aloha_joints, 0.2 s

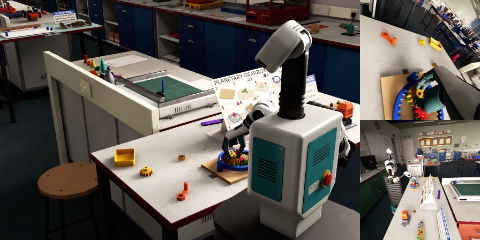R joints 5 51 117 64 -74 -13, 440 -341 77, 0 1 -100, 82 57 1, 15, tips 14 32 124, 23 60 125, 6 63 125, -10 43 56, -22 42 51. Torso joints 420. Base. Camera -546 894 885, 67 -64 -38, -70 -71 -3
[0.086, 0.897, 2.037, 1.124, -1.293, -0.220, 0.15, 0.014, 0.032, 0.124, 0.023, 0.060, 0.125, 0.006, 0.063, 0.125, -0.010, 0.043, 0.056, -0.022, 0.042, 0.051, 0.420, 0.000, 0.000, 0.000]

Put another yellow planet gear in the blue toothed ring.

[0.083, 0.882, 2.027, 1.113, -1.292, -0.233, 0.00, 0.014, 0.040, 0.121, 0.023, 0.058, 0.125, 0.006, 0.056, 0.123, -0.011, 0.042, 0.056, -0.021, 0.041, 0.052, 0.420, 0.000, 0.000, 0.000]
